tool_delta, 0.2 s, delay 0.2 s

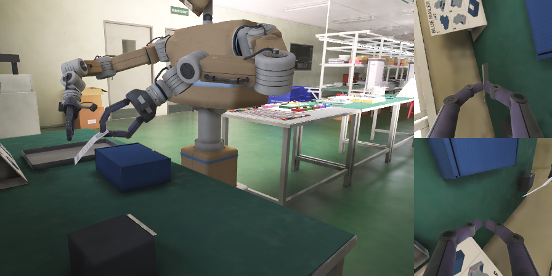R -461 219 961, 18 70 -69, 29 -71 -65, 3, tips 0 -10 146, 0 10 146. L -265 159 752, -79 56 -25, 52 83 19, 0, tips 0 8 143, 0 -4 143. Base. Camera 1159, 0 23 97, 100 -1 0

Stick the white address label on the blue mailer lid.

R500500500500500500501t500500500i500500500 L612480530500510505500t500493497i500510495 B500500500
